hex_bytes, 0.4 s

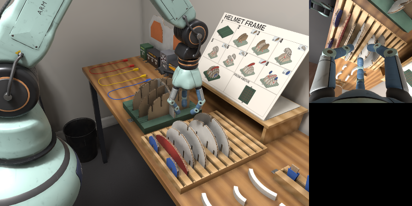R 94 450 687, -1 100 1, 88 0 48, 38, tips 0 -27 147, 24 14 147, -24 13 147. Base. Camera 587, -1 53 85, 100 1 0

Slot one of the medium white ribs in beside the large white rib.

6377AA8C7800800800BA4800800800800800800800800800800800800
